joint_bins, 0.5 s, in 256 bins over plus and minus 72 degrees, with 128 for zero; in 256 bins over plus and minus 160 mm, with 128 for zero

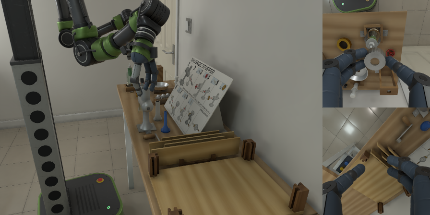R joints 58 8 114 -43 -110 -117, 241 -604 279, 0 0 -100, 77 63 0, 37, tips 0 -28 145, 12 26 147, -12 26 147. L joints -17 -4 117 -41 -108 -104, 429 187 212, 0 -1 -100, 27 96 -1, 30, tips 0 23 145, 12 -24 147, -12 -25 146. Torso joints 834. Base. Camera -10 -1337 545, 36 85 -40, 92 -39 -1

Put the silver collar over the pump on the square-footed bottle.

128 128 128 128 128 128 76 128 128 128 128 128 128 128 128 128 119 135 120 129 129 128 30 128 128 128 128 128 128 128 128 128 128 123 128 137
